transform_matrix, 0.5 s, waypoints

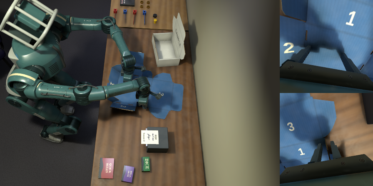R 654 -105 44, 13 0 -99, 2 -100 0, 28. L 528 44 15, 1 0 -100, 2 -100 0, 100. Base. Camera 679 -853 1374, -4 52 -85, 98 18 6
right matrix: 0.992 0.018 0.127 0.654 0.019 -1.000 0.000 -0.105 0.127 0.003 -0.992 0.044; gripper: 0.028
left matrix: 1.000 0.022 0.013 0.528 0.022 -1.000 0.000 0.044 0.013 0.001 -1.000 0.015; gripper: 0.100
base: 0.000 0.000 0.000

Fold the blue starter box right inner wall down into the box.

right matrix: 0.990 0.019 0.142 0.658 0.019 -1.000 0.000 -0.104 0.142 0.003 -0.990 0.042; gripper: 0.022
left matrix: 1.000 0.018 0.008 0.527 0.018 -1.000 -0.005 0.045 0.008 0.005 -1.000 -0.001
